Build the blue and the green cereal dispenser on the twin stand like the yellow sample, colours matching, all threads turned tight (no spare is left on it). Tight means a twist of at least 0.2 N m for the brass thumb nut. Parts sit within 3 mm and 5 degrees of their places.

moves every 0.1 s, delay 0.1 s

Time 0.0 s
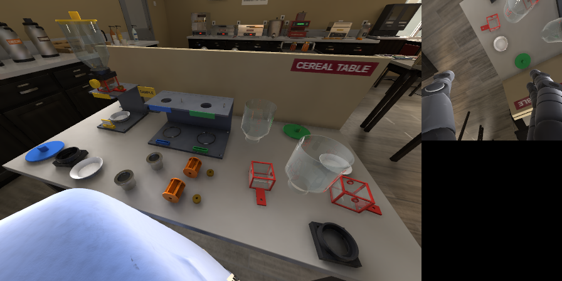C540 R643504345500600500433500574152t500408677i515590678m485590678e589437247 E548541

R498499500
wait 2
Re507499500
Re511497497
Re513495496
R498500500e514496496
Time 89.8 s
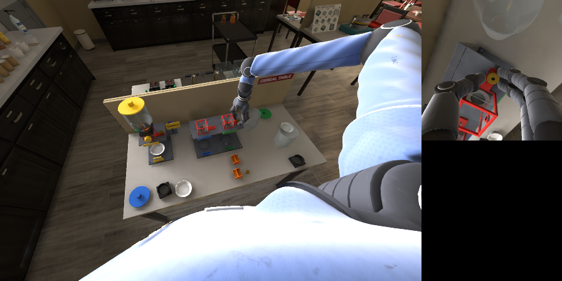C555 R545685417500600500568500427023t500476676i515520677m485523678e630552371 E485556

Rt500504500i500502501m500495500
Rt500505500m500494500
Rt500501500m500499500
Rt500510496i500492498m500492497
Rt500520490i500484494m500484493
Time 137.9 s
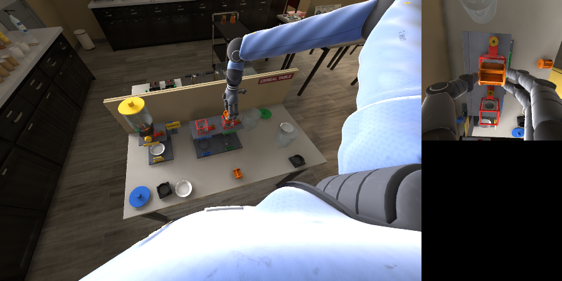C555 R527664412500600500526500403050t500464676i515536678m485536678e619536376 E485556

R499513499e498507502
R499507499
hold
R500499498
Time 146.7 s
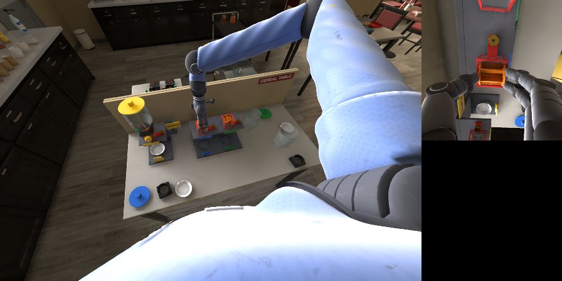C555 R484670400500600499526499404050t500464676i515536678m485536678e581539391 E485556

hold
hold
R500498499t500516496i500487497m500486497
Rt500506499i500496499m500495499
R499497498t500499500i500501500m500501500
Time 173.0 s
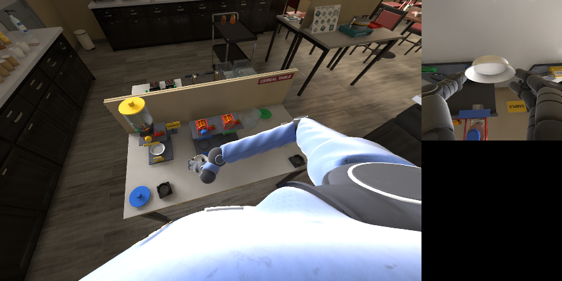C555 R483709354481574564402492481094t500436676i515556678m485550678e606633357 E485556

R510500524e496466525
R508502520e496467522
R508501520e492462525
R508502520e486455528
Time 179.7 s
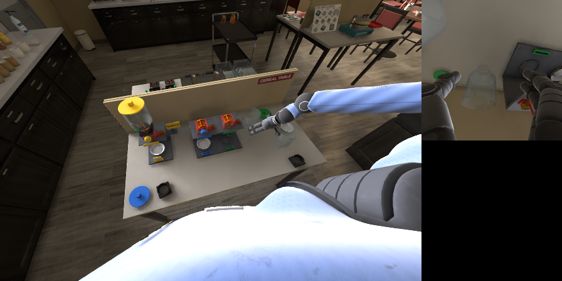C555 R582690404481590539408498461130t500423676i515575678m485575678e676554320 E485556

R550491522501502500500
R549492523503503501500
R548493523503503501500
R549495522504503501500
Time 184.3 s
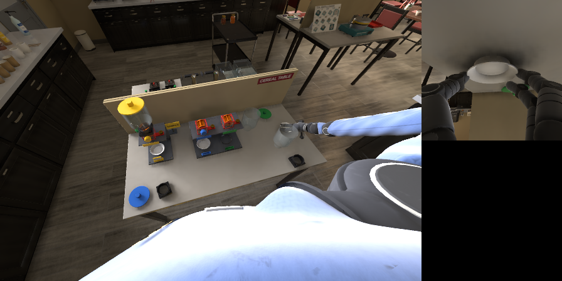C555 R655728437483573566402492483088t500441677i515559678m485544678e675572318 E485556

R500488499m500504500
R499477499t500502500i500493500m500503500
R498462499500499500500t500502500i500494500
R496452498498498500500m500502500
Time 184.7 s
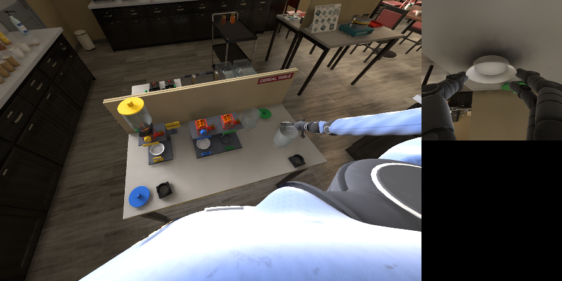C555 R655724437483573566402492483093t500438676i515558678m485549678e676570315 E485556

R493445499494494501500t500502500
R488444499490490501500
R482447498488488501500
R475450496487487501500m500501500
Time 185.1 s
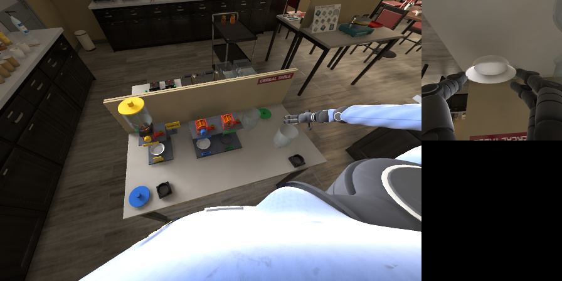C555 R651700437476579557404490474095t500437676i515557678m485551678e683560303 E485556

R467459494487487501500i500495500
R459467492487487501500
R452478489487487500500t500502500
R448485486487487500500
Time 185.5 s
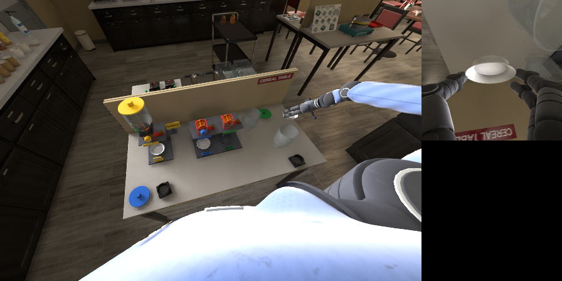C555 R639686434468586540409484462095t500437676i515557678m485552678e682558303 E485556

R447492482488488501500e488499532
R447495479489489501500
R449497476491491500500
R450499472493493500500
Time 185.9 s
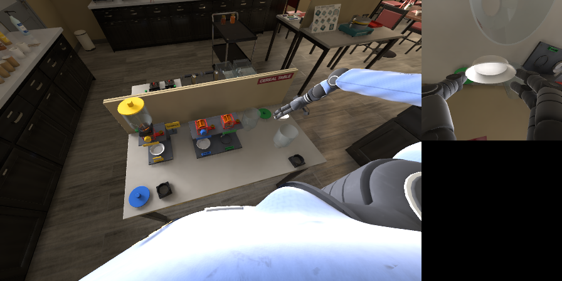C555 R618682427462590520417476450095t500437676i515557678m485552678e679558313 E485556

R451501471495496501500
R452503470497498501500
R452505470500500500500
R453508470503503500500e500502501
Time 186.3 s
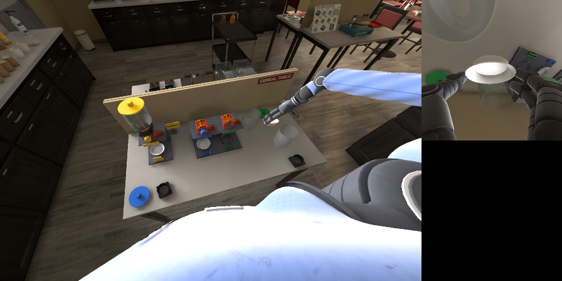C555 R598683415461591512420473447095t500437676i515557678m485552678e677559316 E485556

R453511471505505501500e500502500
R453513472507507501500
R453516472509509500500
R453518474511511500500
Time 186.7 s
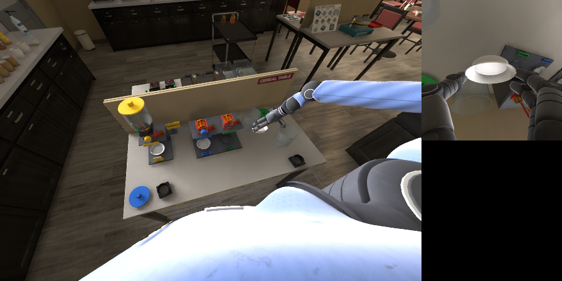C555 R575689402463590522415478452095t500437676i515557678m485552678e677561317 E485556

R452520476512512500500
R452522477513513501500
R452523479514513501500e481525528
R453524480514513500500
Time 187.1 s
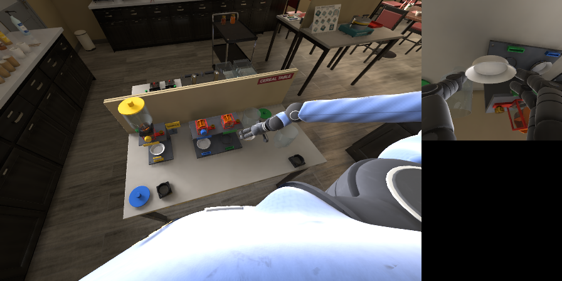C555 R558697395469586540409484463095t500437676i515557678m485552678e673567324 E485556

R455525484513512500500
R458526487512511500500
R466525494510509500500e465544529
R474523503507507500500
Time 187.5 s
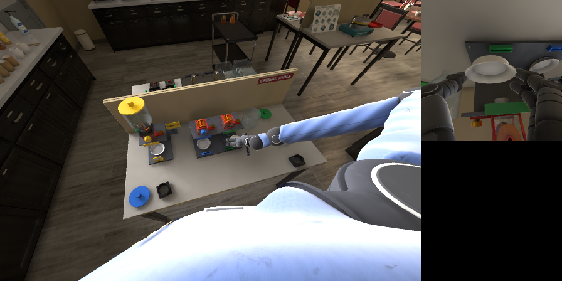C555 R539707389478577559403490477095t500437676i515557678m485552678e660583339 E485556

R482520516505504500500
R488518525
R492514527
R493510525
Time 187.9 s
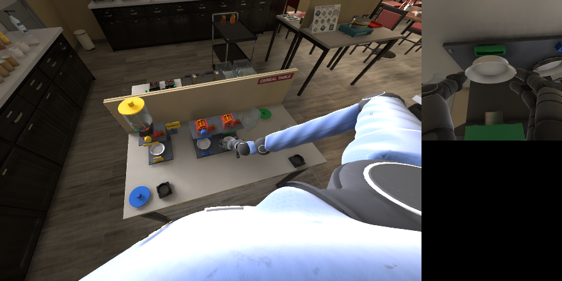C555 R531717395482573566402492483095t500437676i515557678m485552678e649594348 E485556

R493507521e490500510
R494504519
R495502517
R496502514
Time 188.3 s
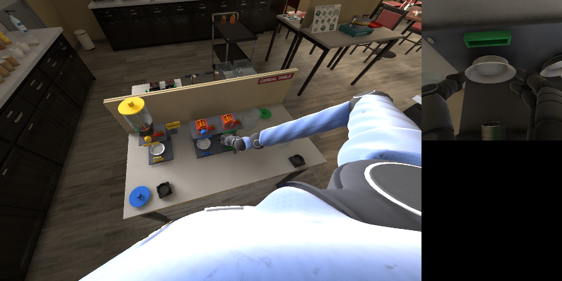C555 R529721404482573566402492483095t500437676i515557678m485552678e644596352 E485556

R497501508
hold
R499498500
R499498499
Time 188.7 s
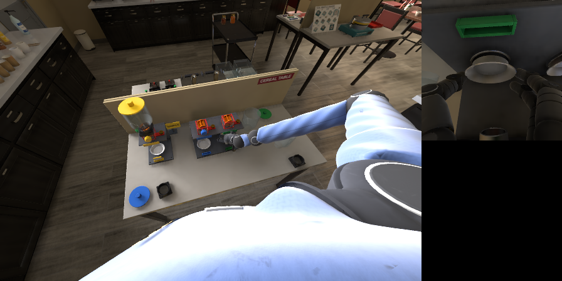C555 R528722409482573566402492483095t500437676i515557678m485552678e642596353 E485556

hold
hold
R499499498
R499500498500501499500
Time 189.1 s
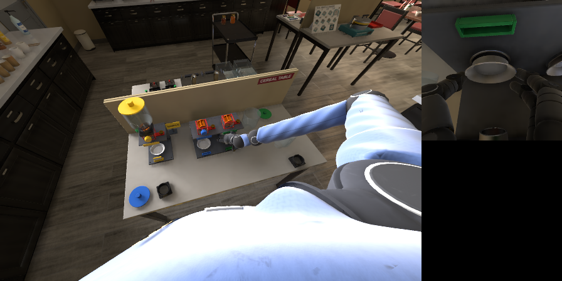C555 R528722409482573566402492483095t500437676i515557678m485552678e642596353 E485556

R499501498
R500501498
R500502498
R500503499
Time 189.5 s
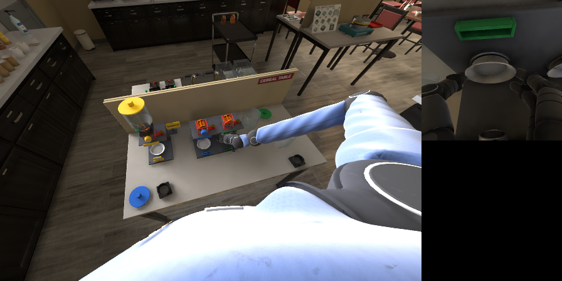C555 R528723408483573566402492484095t500437676i515557678m485552678e642597353 E485556

R499503499
R499502499
R499501499
hold
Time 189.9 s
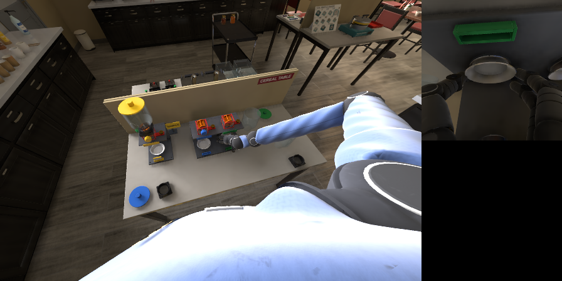C555 R528725408483573566402492484095t500437676i515557678m485552678e641598353 E485556

hold
Rt500502500i500497500
R500498498t500501500i500499500
Rt500499500i500501500m500501500
Rt500498500i500502500m500503500
R499498499t500496500i500503500m500504500
R500497498t500495500i500505500m500505500
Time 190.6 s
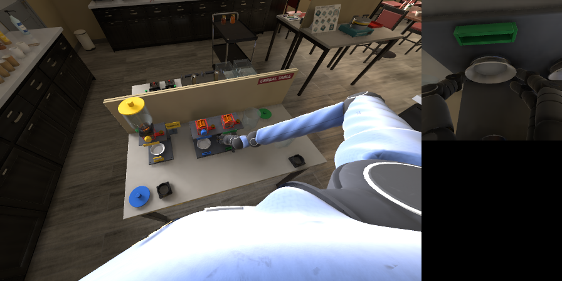C555 R528725408483573566402492484098t500435676i515558678m485553678e641598353 E485556

R502495491t500495500i500508500m500513500
R504492483t500498500
R506489474e511495492
R507486469t500501500e513492491
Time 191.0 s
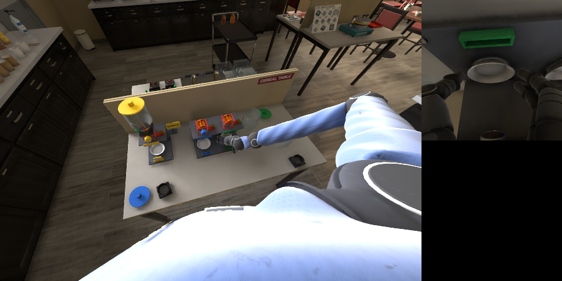C555 R529723403483573566402492484112t500431676i515566678m485565678e644597351 E485556

R507485467497499501500m500501500e517489488
R506485468494498501500e520486486
R501486471490496502500e517481490
R496487472486495502500
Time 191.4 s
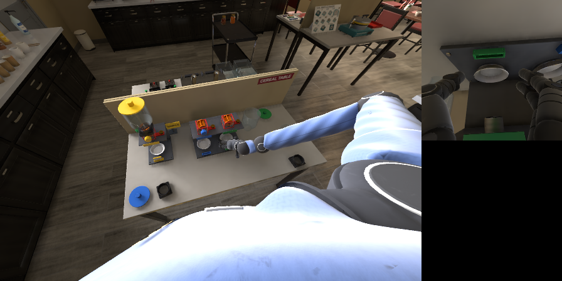C555 R532717392482576563402491483112t500432676i515566678m485567678e649593347 E485556

R491488470484497500500
R489489466484500498500
R487489466487504496500
R487490468491508494500
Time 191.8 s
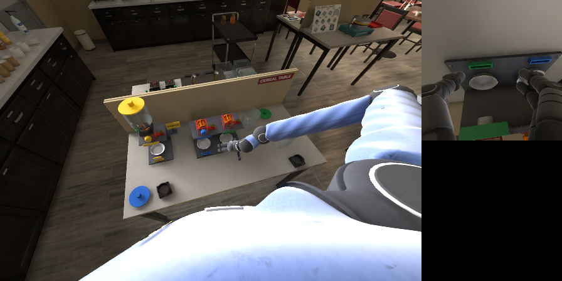C555 R528713377479587544403486482113t500432676i515566678m485567678e648587351 E485556

R487491472495509493500e453504540
R490492476497508493500
R493493482498507495500
R496495489499504496500
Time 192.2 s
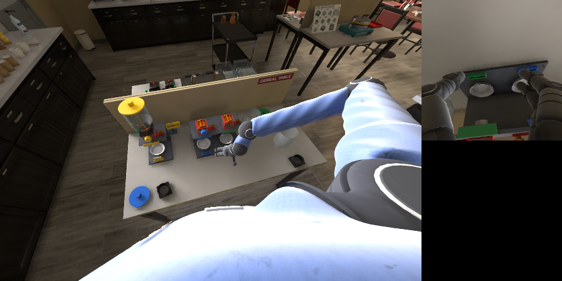C555 R525710366489591540401491492113t500432676i515567678m485567678e635589362 E485556

hold
hold
hold
hold
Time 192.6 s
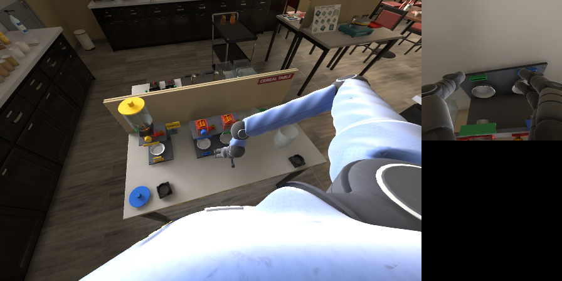C555 R524709364493591540400494496113t500432676i515567678m485567678e628590367 E485556

hold
hold
R498499498
hold
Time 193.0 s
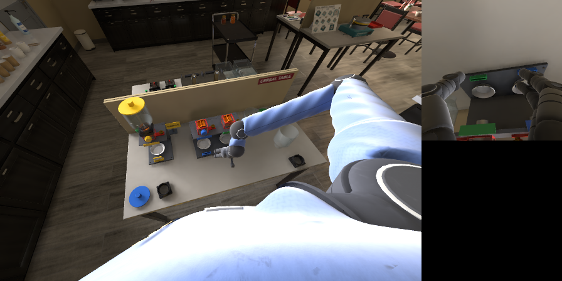C555 R524709364493592540400494496113t500432676i515567678m485567678e627590367 E485556

hold
hold
B501502503
R499498499 B504507514
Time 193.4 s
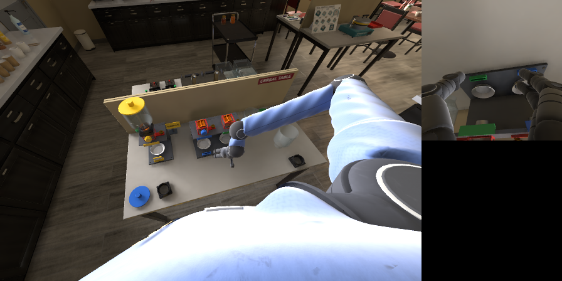C555 R524709364493592540400494496113t500432676i515567678m485567678e627590368 E485556

B507514529
B511521544
B514528556
B517533565
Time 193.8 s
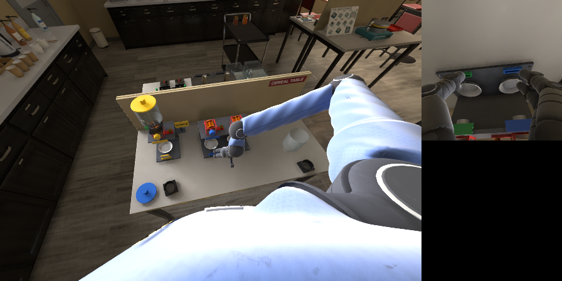C555 R522709364493591540400494496113t500432676i515567678m485567678e624590369 E485556

B518535570
B517535571
B516533567
B515529559
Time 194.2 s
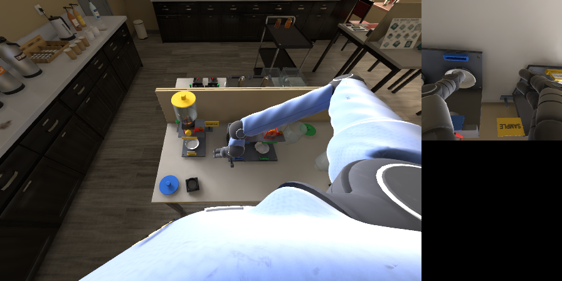C555 R524709363493592540400494496113t500432676i515567678m485567678e627590367 E485556

B512523547
B509516533
B504508516
hold
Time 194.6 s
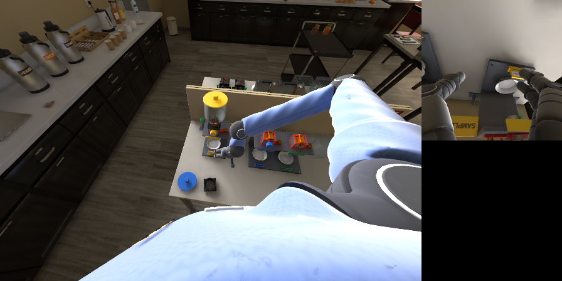C555 R525709363494592540400495496113t500432676i515567678m485567678e629590367 E485556

hold
hold
hold
R497489500t500503500i500497500m500498500 B500500500
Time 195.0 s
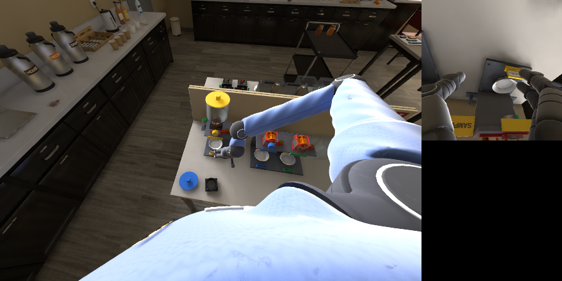C555 R524709364493591540400494496113t500432676i515567678m485567678e627590368 E485556

R497477498t500512500i500489500m500489500
R491467496t500512500i500488500m500488500
R483464494t500509500i500488500m500488500e471480523
R472472495499501499500t500505500i500488500m500488500e453478533
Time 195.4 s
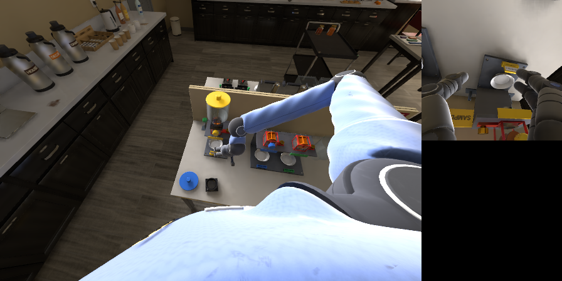C555 R523701363493591540400494496095t500441676i515558678m485559678e625586370 E485556

R462484498498501498500t500504500i500488500m500488500e437475538
R452494503496501498500t500505500i500488500m500488500e433481532
R446497509496502498500t500508500i500495500m500495500e432480528
R447496514496502499500t500512500i500495500m500495500e433464524
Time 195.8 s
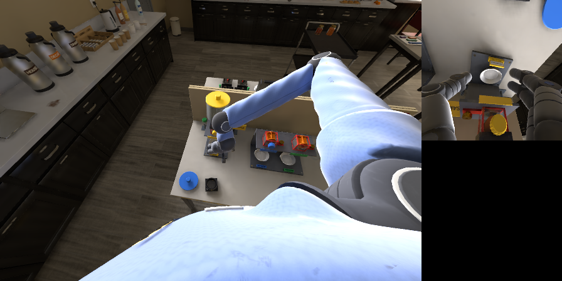C555 R508694363493593537400494497076t500446676i515544678m485545678e600577384 E485556

R449492519496501499500t500507500i500499500m500499500e443458519
R450487523495501499500i500494499m500494499e459470511
R453485526494502499500t500502500i500497500m500497500e471483505
R456484529494502500500t500505500i500497500m500496500e480487503
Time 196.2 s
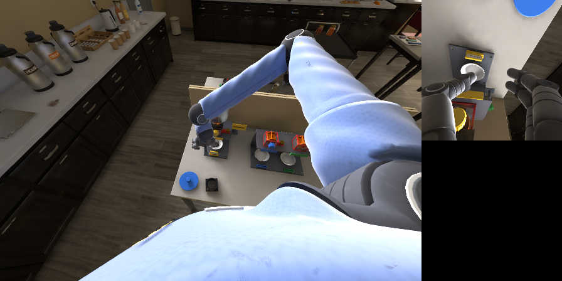C555 R487691371496595532400496499063t500456676i515540678m485541678e574563393 E485556

R457483531495501500500t500514498i500492499m500492499
R458482532495501500500t500502500i500499500m500498500
R459481534495502500500i500502500m500502500
R463481537496502500500t500495501e480489501
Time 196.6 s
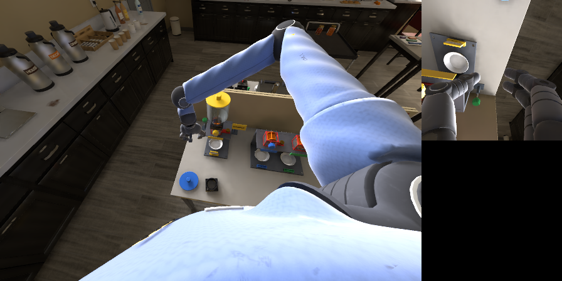C555 R469685384498597524400497502047t500465675i515534677m485534677e563558394 E485556

R466482540496501499500
R472484542496501500500
R479487543496502500500
R490491543497502500500e493497500
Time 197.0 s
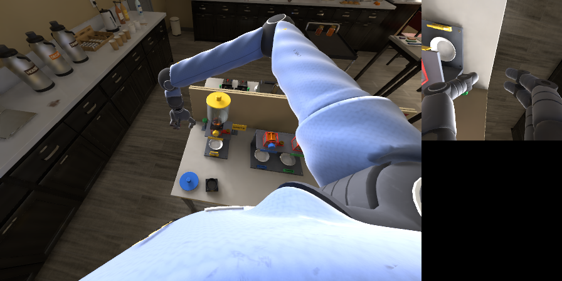C555 R455679401500599517400499505056t500460676i515538678m485538678e554555395 E485556

R501497540497501500500e500498501
R516504536498501500500
R527509535498501500500
R536517531498501500500
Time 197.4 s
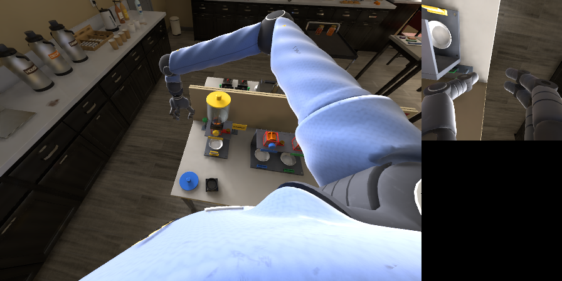C555 R457678421501599511400500507056t500460676i515538678m485538678e556554394 E485556

R541520528498501500500e526512499
R543522523e528511498
R542524520e528514497
R539525517e528522496
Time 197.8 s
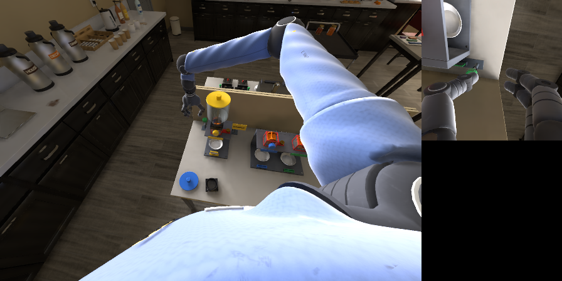C555 R472686431501600508400500508056t500460676i515538678m485538678e565557394 E485556

R536525516e523523496
R526522512
R514515509
R506508503
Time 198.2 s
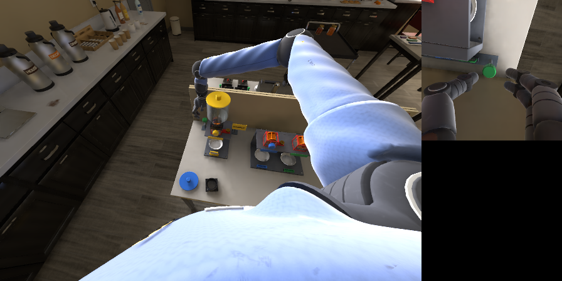C555 R486697439501600508400500508056t500460676i515538678m485538678e575564392 E485556

R501502500
hold
hold
hold
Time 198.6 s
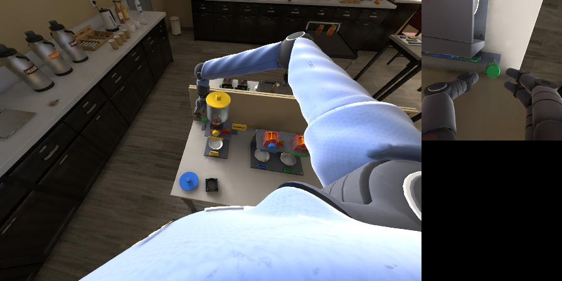C555 R488699440501600508400500508056t500460676i515538678m485538678e576566392 E485556

hold
hold
R500498498
hold
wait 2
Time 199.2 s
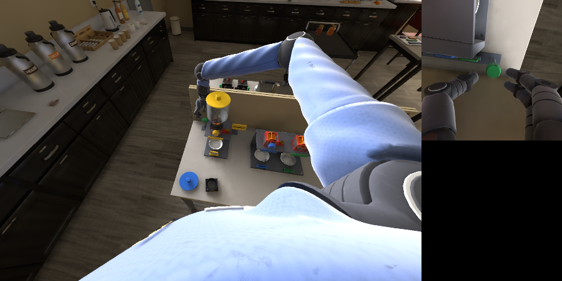C555 R488699440501600508400500508056t500460676i515538678m485538678e576566392 E485556

R498507498t500508500i500492500m500492500
R497515497t500512500i500489500m500488500
R497518497t500512500i500489500
R498515498501499500500t500512500i500489500m500489500
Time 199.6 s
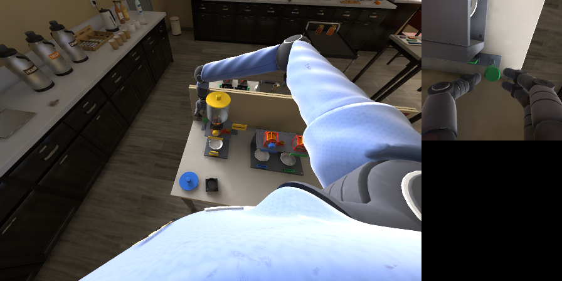C555 R487704439501600508400500508040t500469676i515531678m485530678e575568392 E485556

R499508498t500511500i500489500m500489500
Rt500501500i500499500m500499500
Rt500507497i500495498m500496498
Rt500516493i500489496m500490496
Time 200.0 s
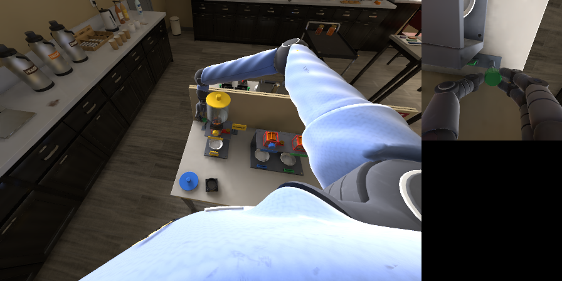C555 R487707439501600509400500507028t500474677i515525678m485524678e574571392 E485556

R499499499t500520492i500485495m500486495
Ri500485495
Rt500520492i500483494m500485495
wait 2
R499489499
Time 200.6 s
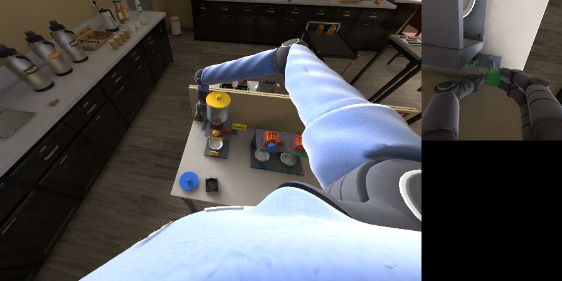C555 R487707439501600509400500507025t500477676i515525678m485523677e574571392 E485556

R499478499e499488502
R500471499
R500469498
R500468498
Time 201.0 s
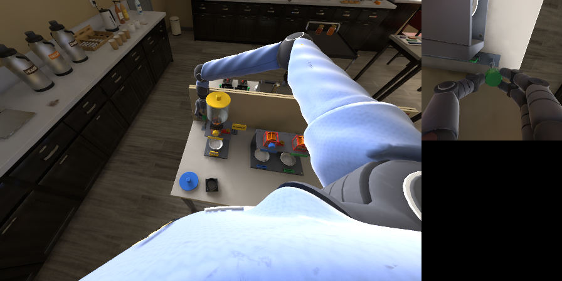C555 R487697439500600509400500507025t500477676i515525678m485523677e576564392 E485556

R499469499
R499470499
R499470499e500483501
R500468498
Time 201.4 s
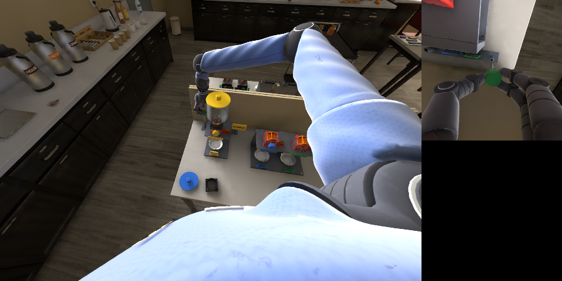C555 R487686439500600509400500507025t500477676i515525678m485523677e578559392 E485556

R500466499
R501467498
R500467498
R500469498e501482499
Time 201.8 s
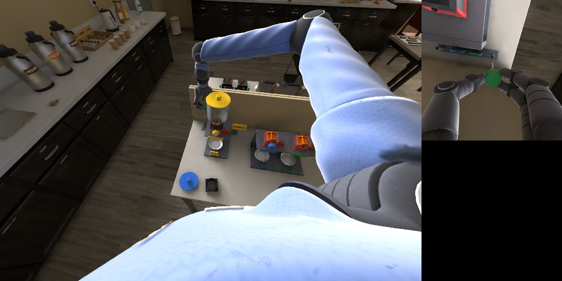C555 R487673439500600509400500507025t500477676i515525678m485523677e581551391 E485556

R501470499e498474499
R501470498e496472499
R500469498e500476498
R501471497e504489498
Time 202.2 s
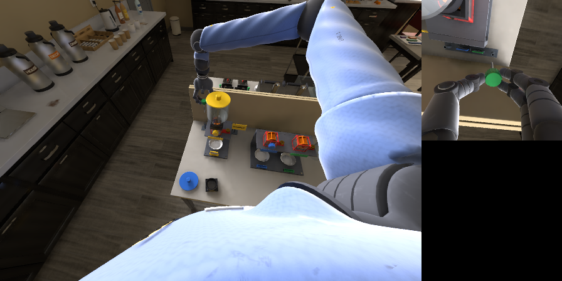C555 R488659439500600509400500507025t500477676i515525678m485523677e582538390 E485556

R503471498e506495498
R503471497501500501500e509493497
R504470497503500503500e518489494
R506465496508499506500
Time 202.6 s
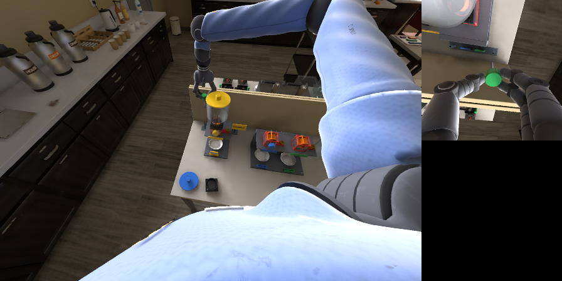C555 R490646438498599511400497507025t500477676i515525678m485523677e588533388 E485556

R507461494512498510500
R509462493514497512500
R510463494515497513500
R511466493515498513500e558503474
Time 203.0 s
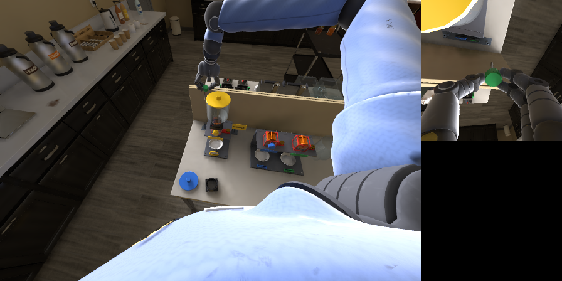C555 R492633437485595528401483502025t500477676i515525678m485523677e603530383 E485556

R512468493514499513500e558505471
R514470492514499514500
R516473491514498514500
R519475490514499514500
